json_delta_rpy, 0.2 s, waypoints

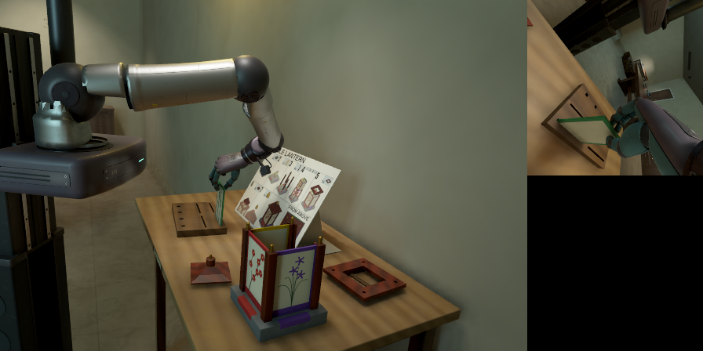R 275 444 949, -29 41 -86, -91 -40 11, 11, tips 15 34 125, 24 60 126, 6 59 126, -10 40 66, -21 39 60. Base. Camera 507 -671 1294, -8 96 -26, 99 10 7

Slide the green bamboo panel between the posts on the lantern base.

{"arm": {"position": {"x": 0.3, "y": -0.8, "z": -2.7}, "grip": 0.03, "thumb": {"thumb_x": 0.0, "thumb_y": 5.0, "thumb_z": 0.0}, "index": {"index_x": 0.0, "index_y": -5.0, "index_z": 0.0}, "middle": {"middle_x": 0.0, "middle_y": -6.0, "middle_z": 0.0}, "ring": {"ring_x": -0.1, "ring_y": 0.0, "ring_z": -0.6}, "little": {"little_x": 0.2, "little_y": -0.1, "little_z": 0.0}}, "base": {"forward": -0.2, "left": 0.1, "turn_left": 0.0}}
